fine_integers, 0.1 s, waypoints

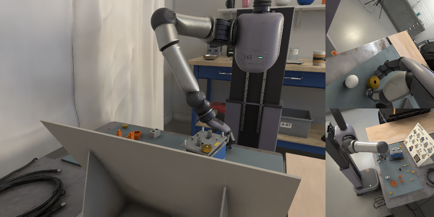R 319 -61 755, 0 0 -100, -20 98 0, 32, tips 13 17 105, 20 61 105, 6 62 105, -8 34 55. Base. Camera 1099 101 1146, -85 -43 -31, -45 89 0
31950,-6065,75478,-3182,31244,-72,3182,1265,1715,10454,2017,6135,10496,561,6178,10507,-829,3376,5510,0,0,0

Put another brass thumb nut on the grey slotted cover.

31948,-6054,75527,-3183,31291,24,2473,1257,2088,10451,2018,5905,10496,562,5890,10505,-832,3360,5506,0,12,11
